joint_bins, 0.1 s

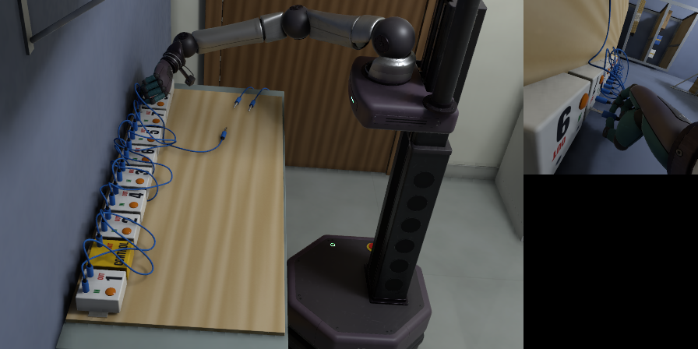R joints 45 104 85 53 -20 53 -166, 759 1 102, 83 40 -40, -41 91 5, 2, tips 17 34 106, 18 57 108, 6 45 63, -10 43 56, -22 41 51. Torso joints 794. Base. Camera 455 1613 1111, -4 -79 -61, -100 -1 7

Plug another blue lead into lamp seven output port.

128 128 128 128 128 128 128 0 128 128 128 128 128 128 128 128 128 128 128 128 128 128 128 128 128 128 128
